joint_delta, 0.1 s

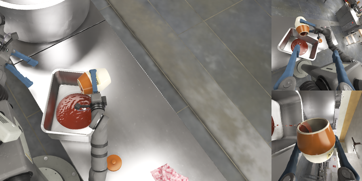R joints 45 9 -45 112 -140 65 -117, 497 194 262, 25 93 -25, 0 26 97, 119. L joints 100 74 -15 140 -85 117 36, 231 220 472, 54 -51 -67, -33 -86 39, 124. Camera 274 -541 1772, 23 37 -90, 92 -39 8

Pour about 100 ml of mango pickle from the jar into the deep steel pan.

R525491510473527549543490
